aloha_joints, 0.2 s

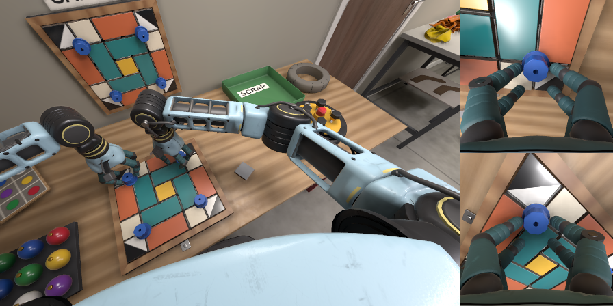R joints 71 -2 -79 77 -112 97 21, 436 87 50, 1 0 -100, -58 -81 0, 36, tips 18 -25 131, 19 26 131, -19 25 131, -19 -25 131. L joints 85 64 -95 115 84 -82 -19, 426 252 50, 0 0 -100, -33 94 0, 35, tips 19 26 132, 19 -26 131, -19 -26 131, -19 25 131. Torso joints 693. Base. Head -14 57. Camera 121 -15 529, 52 -13 -84, -25 -97 0
[1.475, 1.115, -1.651, 2.011, 1.461, -1.439, -0.330, 0.32, 0.019, 0.026, 0.132, 0.019, -0.026, 0.131, -0.019, -0.026, 0.131, -0.019, 0.025, 0.131, 1.235, -0.029, -1.370, 1.343, -1.957, 1.686, 0.363, 0.32, 0.018, -0.025, 0.131, 0.019, 0.026, 0.131, -0.019, 0.025, 0.131, -0.019, -0.025, 0.131, 0.693, 0.000, 0.000, 0.000, -0.248, 1.000]

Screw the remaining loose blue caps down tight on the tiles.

[1.482, 1.165, -1.661, 2.044, 1.462, -1.432, 0.368, 0.32, 0.019, 0.026, 0.131, 0.019, -0.026, 0.131, -0.019, -0.025, 0.131, -0.019, 0.026, 0.131, 1.278, 0.029, -1.422, 1.402, -1.883, 1.651, -0.312, 0.32, 0.018, -0.025, 0.131, 0.019, 0.026, 0.131, -0.019, 0.025, 0.131, -0.019, -0.025, 0.131, 0.693, 0.000, 0.000, 0.000, -0.246, 0.999]
